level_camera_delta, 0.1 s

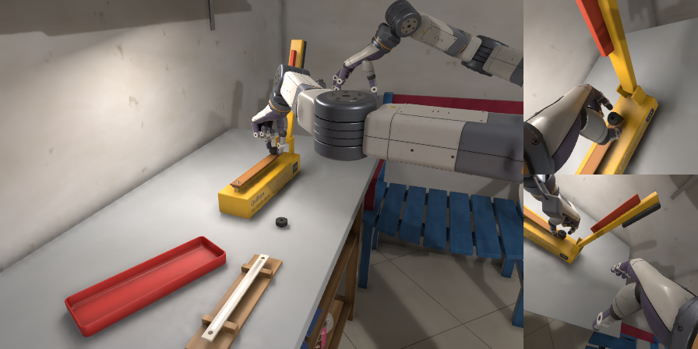R 258 253 1094, 0 100 0, -87 0 50, 96, tips 15 -12 123, 21 106 124, 4 106 125, -13 107 122, -28 104 102. L 22 373 1001, 1 100 -1, 52 -1 -85, 23, tips 15 -20 125, 15 -74 125, 7 -43 71, -10 -41 61, -22 -40 56. Base. Camera 475, -1 41 91, 100 3 0

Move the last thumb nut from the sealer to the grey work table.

R500500501 L500500501501546500499t500500500i500501500m500499502r500500502l501500502
